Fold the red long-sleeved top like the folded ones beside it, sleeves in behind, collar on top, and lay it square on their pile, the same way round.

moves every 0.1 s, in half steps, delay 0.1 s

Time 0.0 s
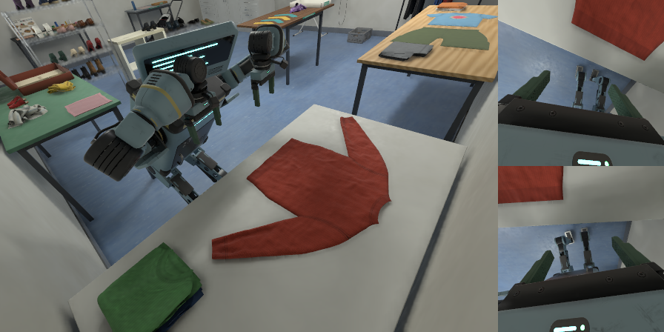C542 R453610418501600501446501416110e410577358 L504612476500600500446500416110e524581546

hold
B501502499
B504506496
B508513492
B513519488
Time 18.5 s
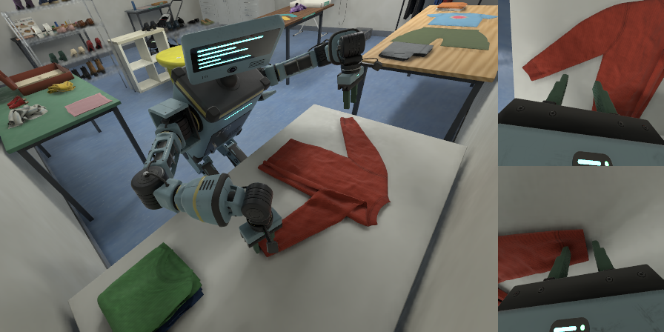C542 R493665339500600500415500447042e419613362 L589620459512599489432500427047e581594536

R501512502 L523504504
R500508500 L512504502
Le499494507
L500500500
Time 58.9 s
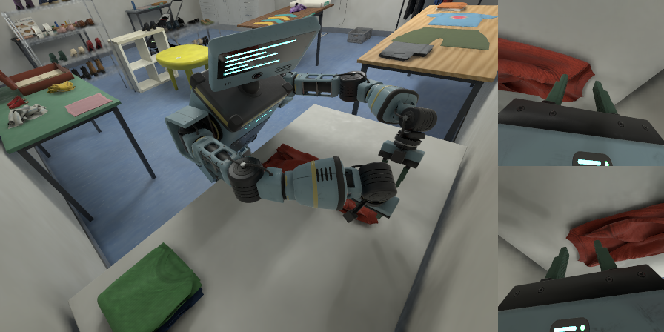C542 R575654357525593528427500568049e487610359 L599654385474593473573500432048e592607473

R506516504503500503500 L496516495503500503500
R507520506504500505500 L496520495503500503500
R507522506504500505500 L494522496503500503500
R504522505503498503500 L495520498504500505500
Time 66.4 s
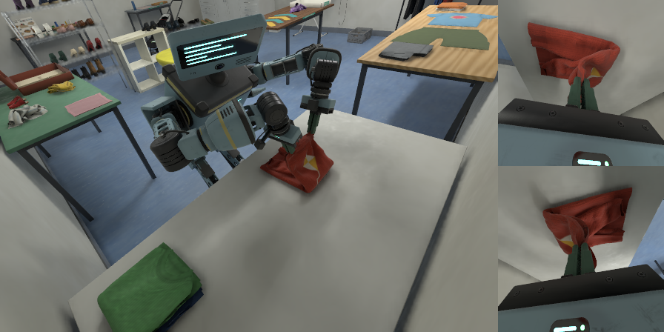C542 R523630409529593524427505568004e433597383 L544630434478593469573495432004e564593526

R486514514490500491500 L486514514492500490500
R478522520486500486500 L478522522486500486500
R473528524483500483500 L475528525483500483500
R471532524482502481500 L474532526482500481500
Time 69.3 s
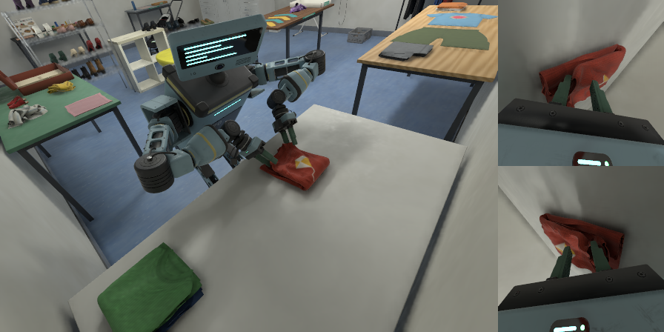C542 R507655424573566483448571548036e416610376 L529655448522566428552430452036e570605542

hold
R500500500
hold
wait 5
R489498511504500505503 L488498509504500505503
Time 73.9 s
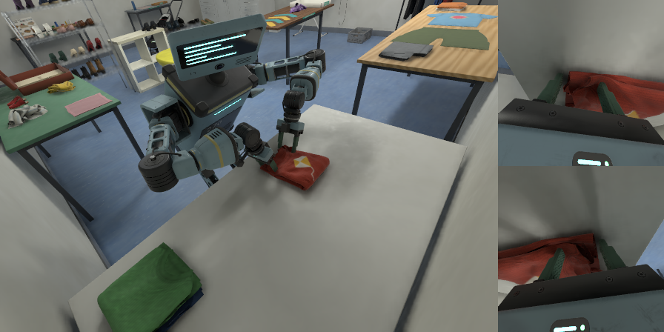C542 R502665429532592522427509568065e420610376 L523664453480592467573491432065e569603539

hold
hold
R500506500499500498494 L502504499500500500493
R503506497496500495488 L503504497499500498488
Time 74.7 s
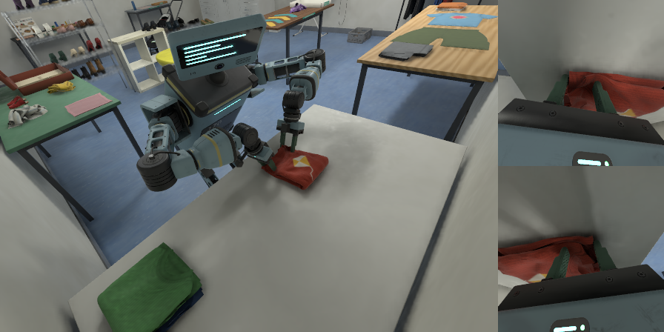C542 R503664428536592518428515568046e419609376 L524664453483592464572487432046e569603540

L503504497499500498500
R501506497500500500494 L503504497499500498494
R502506495499500498500 L505504496
R502506495497500499494 L503504497499500498494
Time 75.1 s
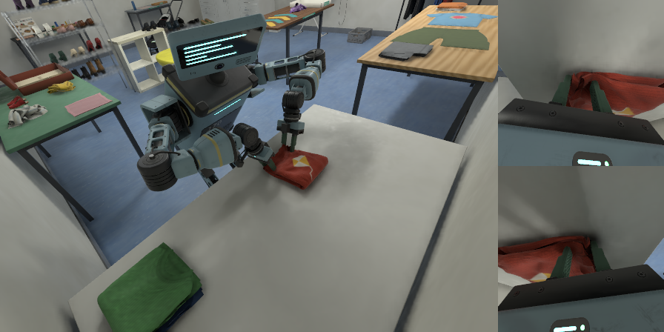C542 R504664428537591517428517567036e419609376 L525664452484592463572485432036e569603539

R505506496 L503504497
R503508497500500500494 L504506499499500498494
R502508495500500500500 L505506496
R502508495498500501493 L503506497499498498493
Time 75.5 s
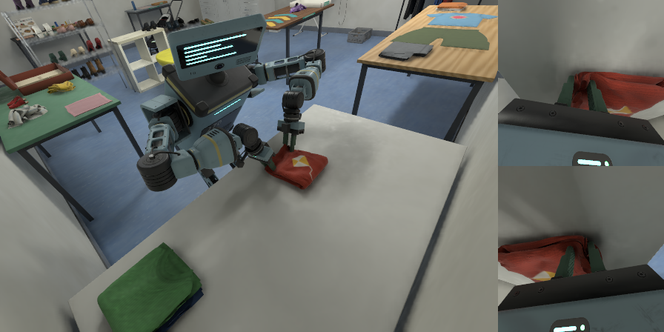C542 R504664427539591516428519567026e419610376 L525664452486591462572483432025e569603539

R502508495498500501500 L505506496497498499500
R503510497498500501493 L506508498497500499494
R503510497497500499500 L505508496
R503512497498500501492 L505508496501500497492
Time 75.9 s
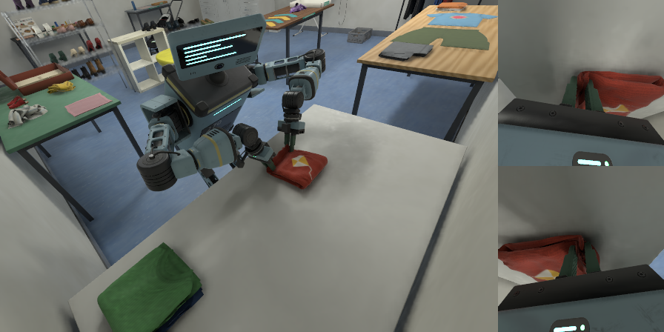C542 R505664426540591514428521566016e419609376 L526664451487591460572480433016e569603540

R504512494500500500492 L505508496501500497492
R504512494500500500495 L506510498499500498494
R502512495498502501495 L504510499500500500494
R503512497499502503495 L504510499502500499495
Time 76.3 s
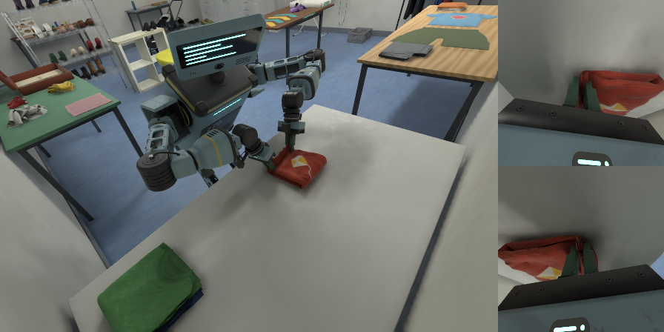C542 R505664426541590513429523566010e419610376 L526664450488590458571478433010e569603540

R503512497501500502500 L504510499502500499495
L504510499503500501495
hold
hold
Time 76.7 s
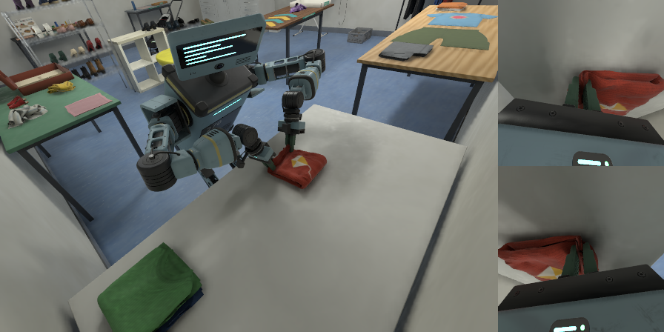C542 R506664426542590513429523566010e419610376 L527664450488590459571479433010e569603540

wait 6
R500502496 L504500499
R502490495 L506488498
R506472493 L509474494
R508458493 L512462491
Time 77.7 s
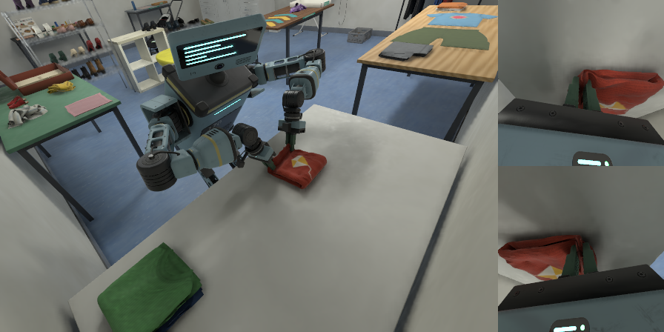C542 R506662426541590514428522566009e419608376 L527662450488591459571479433009e569602540

R507452491e501470504 L513454489499500498500e496474501
R509454490 L513454489e494470500
R513454489 L514456486e495478498
R515456488 L514458486499500498500
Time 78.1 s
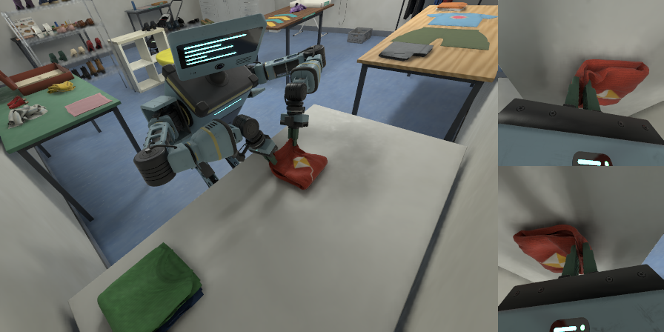C542 R508653423541590513429522566009e419603377 L530652448489591459571479433009e568597540

R516454485499500498500 L517456484
R515458483 L519458484497500499500
R519458482 L519458482497500499500
R520458481 L520460481
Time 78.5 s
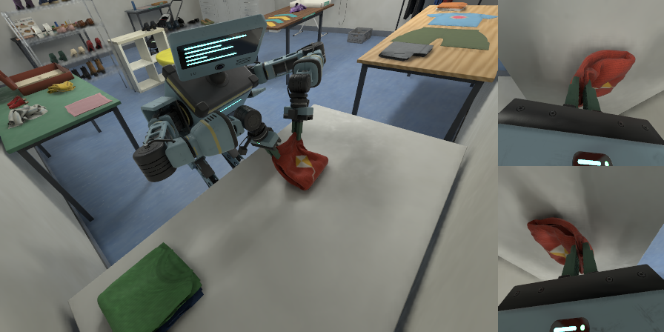C542 R512643420541590513429523566009e421600378 L534643444489590458571477433009e567594538

R522460480 L522460480499500498500
R522462478499500498500e509480507 L522462480
R519470482 L519470482497500499500
R514480486 L514480486
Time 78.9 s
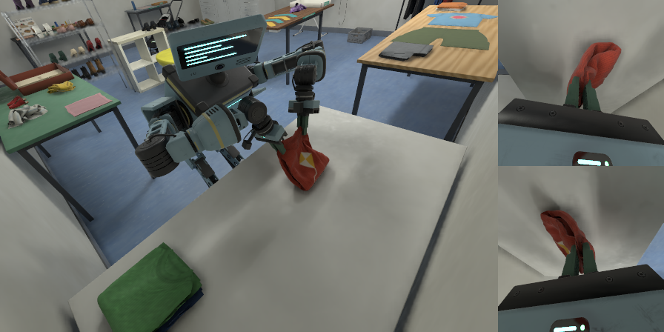C542 R516634415542590513429524566009e423596380 L539634440490590458571477434009e566591536

R508490493 L508490493499500498500
R503496497
hold
hold
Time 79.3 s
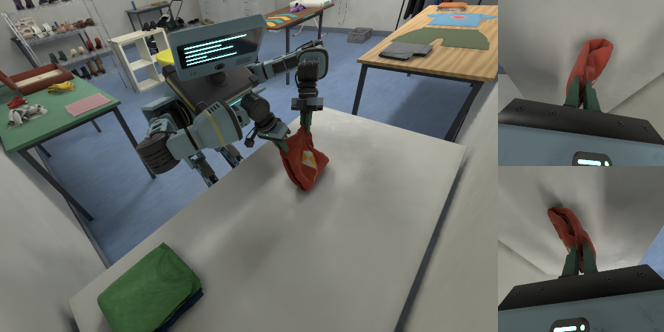C542 R518632414542590512429524566009e424596380 L540632438491590457571476434009e566591535

hold
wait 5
R505492496 L505492496
R513482489497502499500 L512484491
R519470484 L517474484499502498500
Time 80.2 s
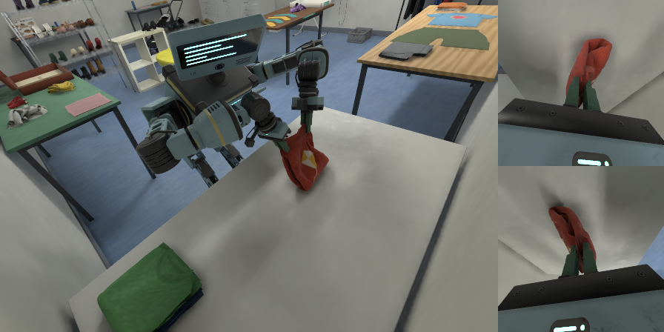C542 R519630413542590512429524566009e425595380 L541631437491590457571476434009e566591535

R524464480499502498500 L524468480497502499500
R527462481499504498500 L527464481497504499500e493486488
R526462483 L525466481
R523464487497504497500 L524468484499502496500
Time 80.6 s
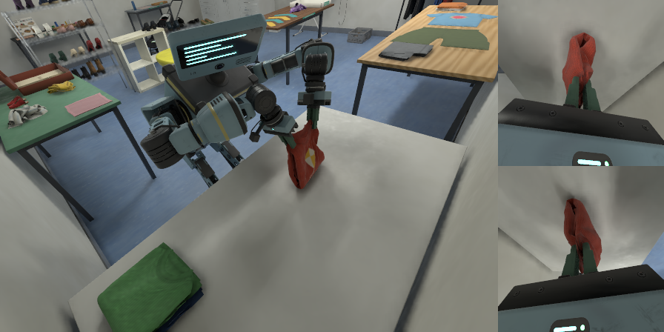C542 R524624409543590510431525568009e428592382 L546624433490590457569475432009e565589532

R519468488 L523472487499502496500
R515472494499504498500 L520472490497504497500
R511476500499504498500 L515474494
R510478504497506497500 L513476499497504499500
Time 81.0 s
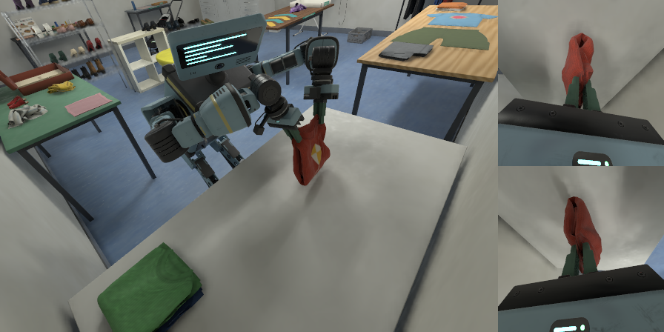C542 R529616407544589508433527569009e432589385 L551617431491589456567473431009e563587530

R509478505497508497500 L510478503497506497500
R510480509497510497500 L509480507497508497500
R511482513497510497500 L510480509497510499500
R514482514497510497500 L513480510497510499500
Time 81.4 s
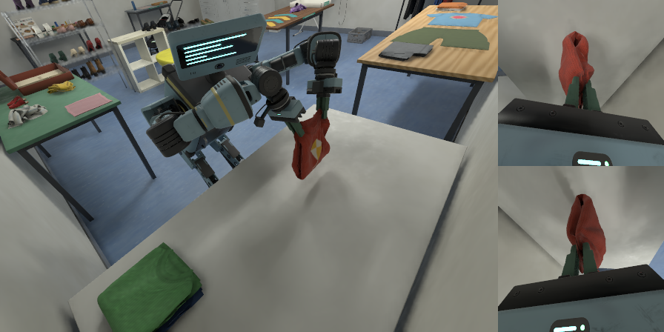C542 R531612409547588503438530573009e434585387 L553613432489588454563470428009e563586531

R515482516497510499500 L516482513497508497500
R516482519496508500500 L517482515497508497500
R517482521495508498500 L517482517497510497500
R518484523497510497500 L521482520497510497500
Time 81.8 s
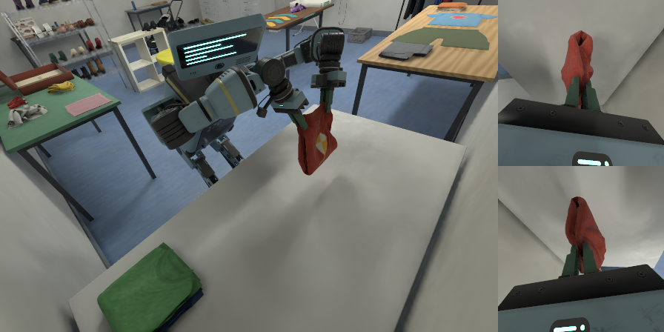C542 R534608413547588498442532575009e437582390 L556609434488588453558468425009e564586533

R519484525497510497500 L523482521497510499500
R522484528497508497500 L524484523497510499500
R523486532497508497500 L525486525497510497500
R522486534497510497500e523476532 L526486528497508497500
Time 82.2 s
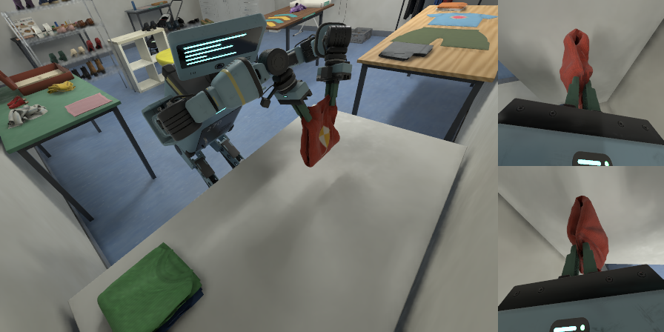C542 R538605418549587493448535578009e442579395 L561606439486587452552466422009e565587536

R521486537497510497500 L527486530497508497500e502496527
R523488541497510497500 L530486531495510498500
R523488542497508497500 L532486532496510500500
R522490545497508499500e535496533 L533490534497510499500
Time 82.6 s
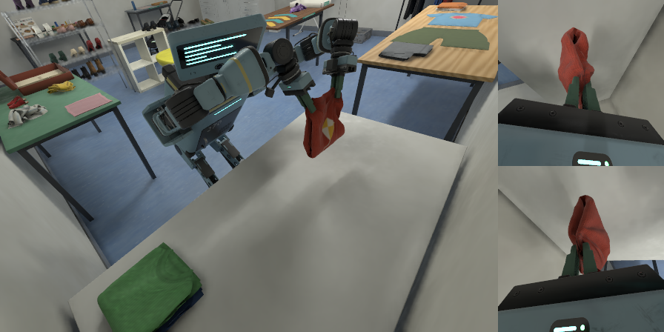C542 R544602428550586487455538581009e449574404 L568602447484585451546462420009e566588543

R521492548497510499500e539502534 L533490534497510497500
R523494551497510497500e537498539 L536492537497508497500
R524492555497510497500e533492545 L537492539497508497500
R522494556497510497500e537502544 L538494541497510497500
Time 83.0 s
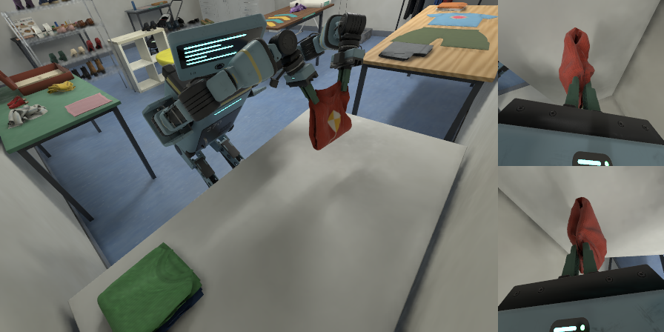C542 R548601438549585483460540583009e455574410 L575601454482585450541460418009e566589547

R520496556497508497500e537504544 L537494539497510499500
R517500547497506499500e529502540 L530498533499508498500
R511498534497506499500 L520498524499506498500
R503498518 L511498513
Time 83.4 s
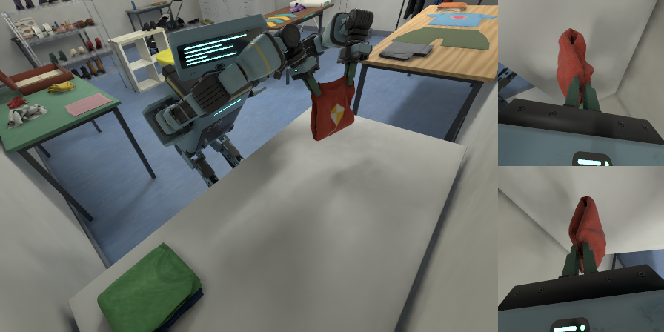C542 R553600450549584478465542584009e463574421 L583600462480584450534458416009e567591552

R500498504
hold
hold
hold
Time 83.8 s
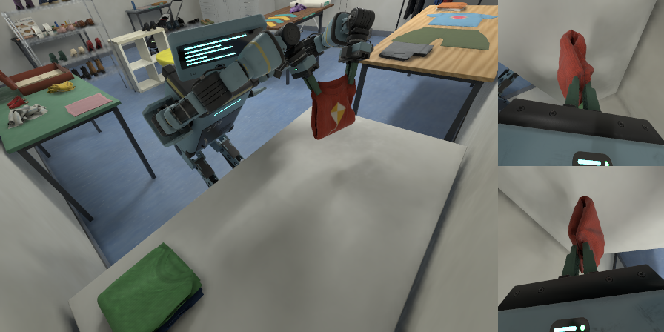C542 R553600450550584478466542584009e464573421 L583600463480584450534458416009e567591552

hold
R500500500
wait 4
B502499496
B504498489
B507496479
B510493470
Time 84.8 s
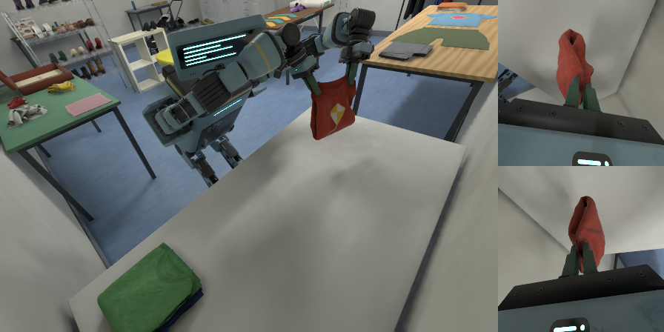C542 R552600447549584477468542585009e461573419 L582600458479584450532458415009e569591546

B513491462
B515490455
B517488448
L500500500 B519487441
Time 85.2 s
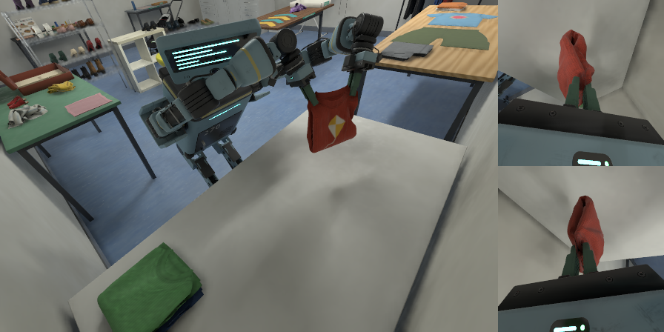C542 R545600428546584472477542588009e453573411 L576600437474584453523458412009e572591527

B521485435
B523484430
B524483426
B525482423
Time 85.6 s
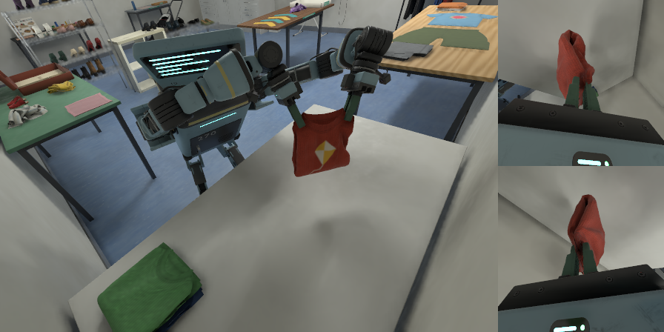C542 R527600396540584463494542590009e433573397 L560600398465584459506458409009e573591488

B526481421
B526481420
B526481420
B526481420
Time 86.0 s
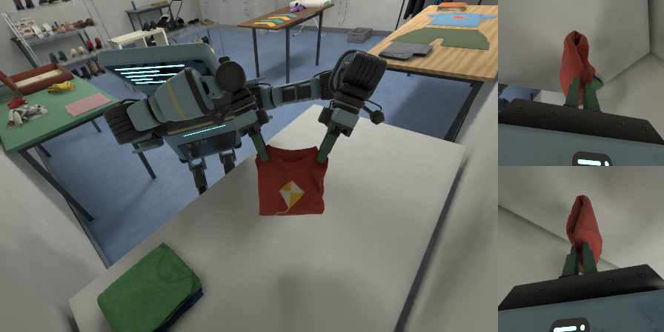C542 R492600359529584454519542589009e398573384 L524600352455584470481458411009e559591429

B525482422
B524483424
B523483428
B522484433
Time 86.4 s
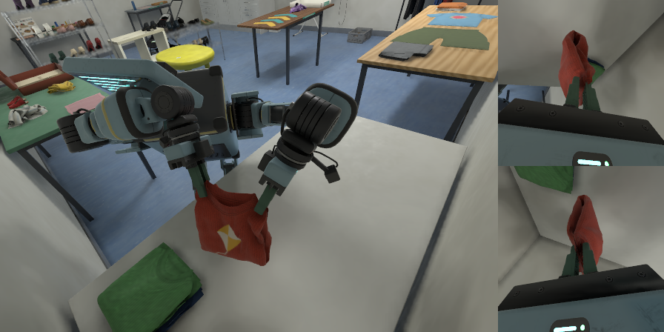C542 R459600337518584449537542583009e377573382 L489600324450584480463458417009e542591397

B520486439
B518488445
B516489451
B514491459
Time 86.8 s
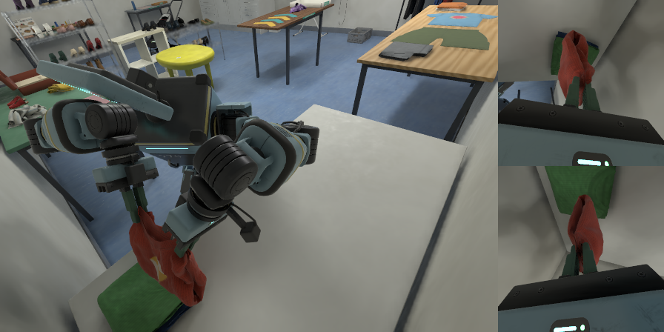C542 R426600324508584446552542574009e353573383 L452600305447584490448458426009e519591367

B511493467
B508495475
B505497484
B502498493
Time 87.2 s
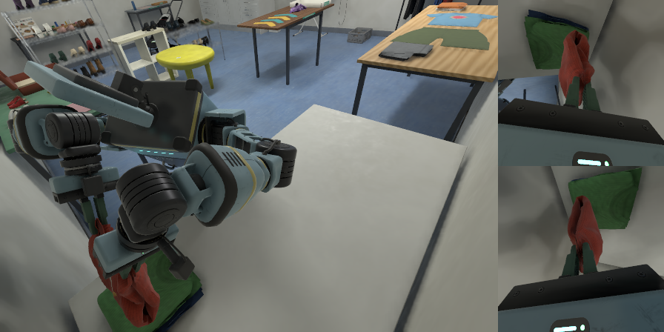C542 R406600319503584446560542568009e340573386 L431600298446584496440458432009e503591352

hold
hold
hold
hold
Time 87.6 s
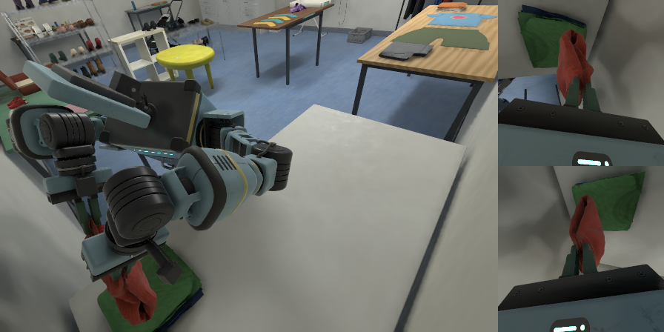C542 R404600319502584446561542567009e339573387 L428600297446584496440458432009e502591351

hold
hold
hold
hold
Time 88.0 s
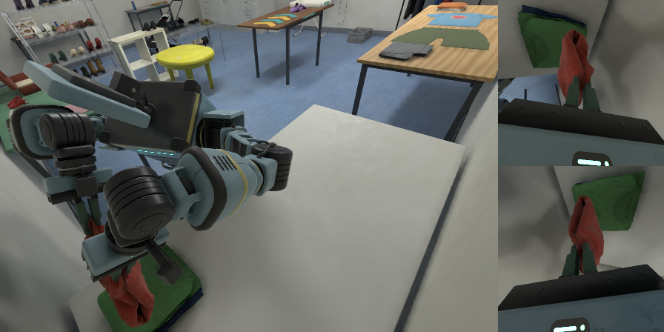C542 R404600319502584446561542567009e339573387 L428600297446584496440458432009e502591351

hold
hold
hold
hold
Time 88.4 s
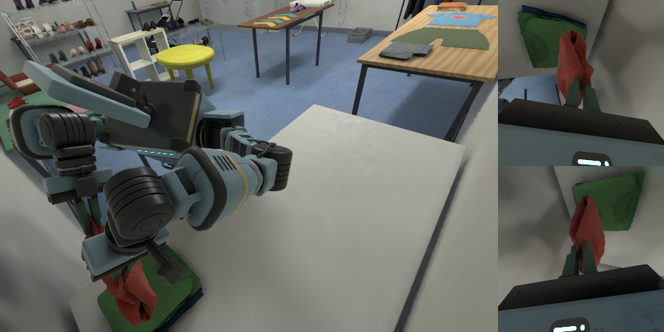C542 R404600319502584446561542567009e339573387 L428600297446584496439458432009e502591351

hold
hold
hold
hold
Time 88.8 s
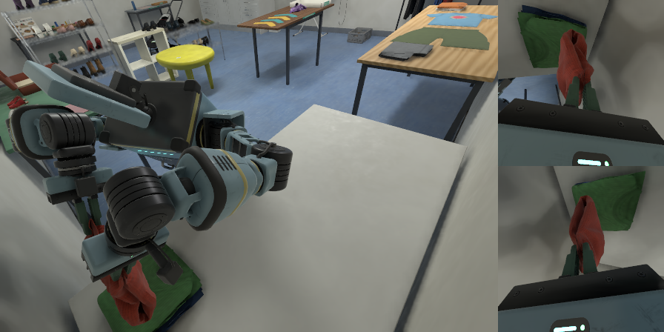C542 R404600319502584446561542567009e339573387 L428600297446584496439458432009e502591351

hold
hold
hold
hold
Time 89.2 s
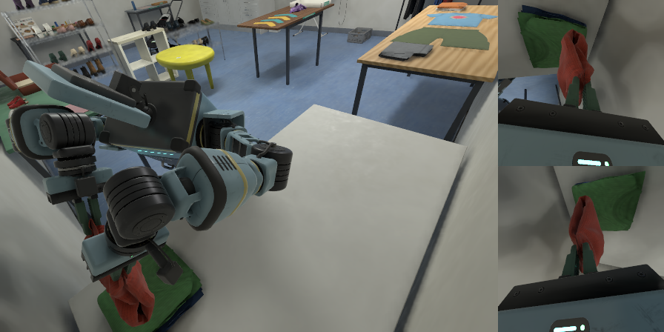C542 R404600319502584446561542567009e339573387 L428600297446584496439458432009e502591351

hold
hold
hold
hold
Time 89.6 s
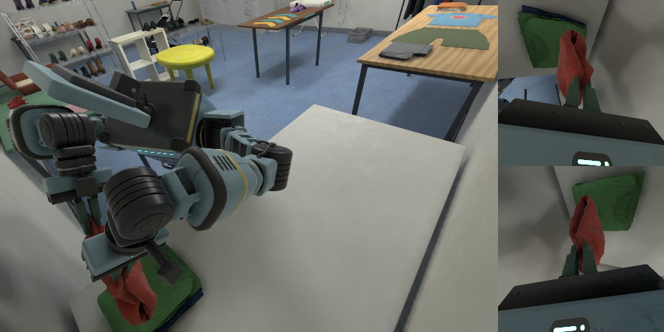C542 R404600319502584446561542567009e339573387 L428600297446584496439458432009e502591351

hold
hold
hold
hold
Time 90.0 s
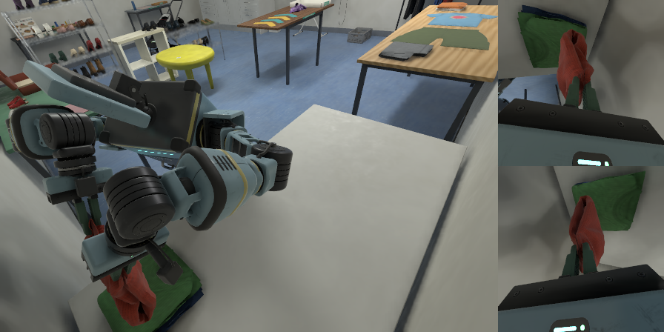C542 R404600319502584446561542567009e339573387 L428600297446584496439458432009e502591351

hold
R491500495 L491500495
R482502488 L482502488
R473504481498502501500 L475504480498502501500
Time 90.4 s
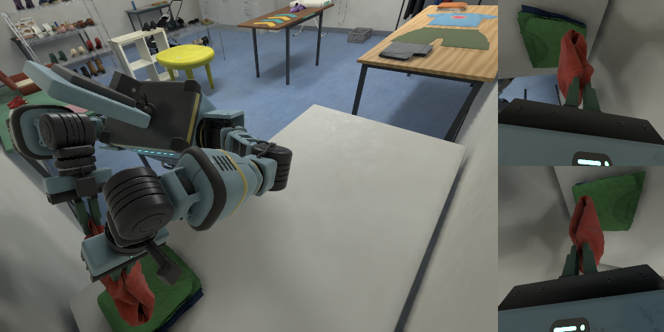C542 R403600318502584446560542568009e338574386 L427600296446584496439458432009e500590350

R470506478 L471506477
R472508479498502501500 L472508479498502501500
R477512481 L475512480498502501500
R481516486499504503500 L483514483496502501500
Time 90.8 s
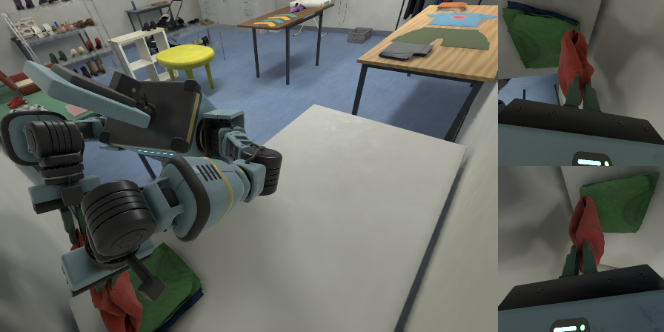C542 R398601314501584445561543567009e335575386 L422601292445584496439457433009e495590348

R487520488 L486518486
R489526489 L489524489498502501500
R490532491498500501500 L492532490
R493534494496500501500 L493534494498500501500
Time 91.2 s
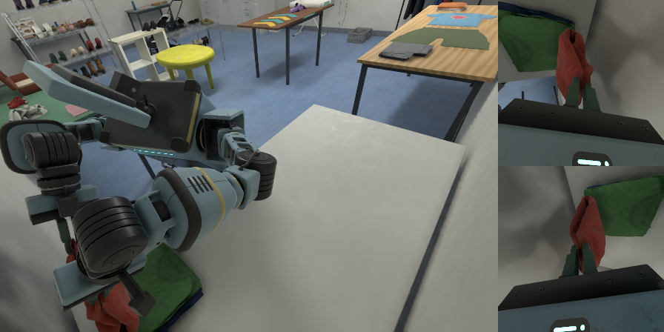C542 R394607311499583445561544566009e333578385 L418606289445583495439456435009e492593346

R499532498 L499534498497500503500
R507528506497502503500 L506530504497502503500
R511524513497502503500 L511524511497502503500
R516522517495500504500 L516522517495500504500
